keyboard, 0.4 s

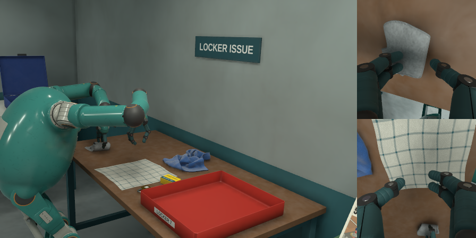R -185 516 1696, -1 100 0, -83 -1 -56, 40, tips 0 -29 145, 12 28 146, -12 28 147. L -434 619 1973, -15 95 29, 45 33 -83, 46, tips 0 32 145, 12 -31 147, -12 -31 147. Base. Camera 1472, 1 23 97, 100 -3 0

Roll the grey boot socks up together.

L> a1 f27 w1 i3 j1 x11 thumb 0 -6 0 index 0 5 0 middle 0 5 0
